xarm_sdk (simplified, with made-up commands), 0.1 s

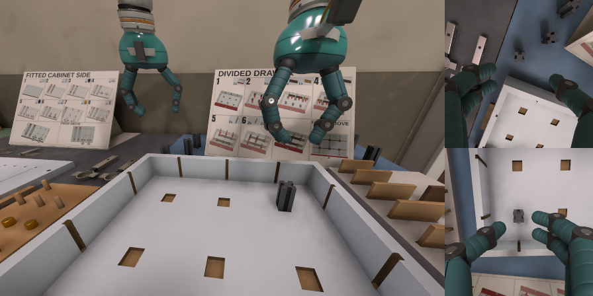R 369 -187 134, -24 11 -97, 34 94 2, 31, tips 0 -24 145, 12 23 147, -12 23 147. L 602 35 146, 16 -1 -99, -3 -100 1, 63, tips 0 46 146, 12 -35 147, -12 -35 147. Base. Head -15 23. Camera 197 -24 200, 89 -24 -40, -26 -96 0
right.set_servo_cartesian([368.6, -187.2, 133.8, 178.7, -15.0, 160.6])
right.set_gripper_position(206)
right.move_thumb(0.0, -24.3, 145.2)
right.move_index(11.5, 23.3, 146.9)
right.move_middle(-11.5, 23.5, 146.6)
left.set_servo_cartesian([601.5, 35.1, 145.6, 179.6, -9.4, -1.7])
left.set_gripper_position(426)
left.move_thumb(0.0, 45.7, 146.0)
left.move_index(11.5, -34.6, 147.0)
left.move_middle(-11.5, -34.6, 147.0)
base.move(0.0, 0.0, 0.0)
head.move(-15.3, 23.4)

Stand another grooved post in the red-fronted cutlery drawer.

right.set_servo_cartesian([368.6, -187.2, 134.8, 178.7, -15.0, 160.6])
right.set_gripper_position(207)
right.move_thumb(0.0, -23.7, 145.4)
right.move_index(11.5, 23.6, 147.0)
right.move_middle(-11.5, 23.0, 146.8)
left.set_servo_cartesian([611.9, 33.4, 106.7, 179.5, -12.0, -2.1])
left.set_gripper_position(331)
left.move_thumb(0.0, 36.7, 146.1)
left.move_index(11.5, -29.6, 147.0)
left.move_middle(-11.5, -29.6, 147.0)
base.move(0.0, -0.1, 0.0)
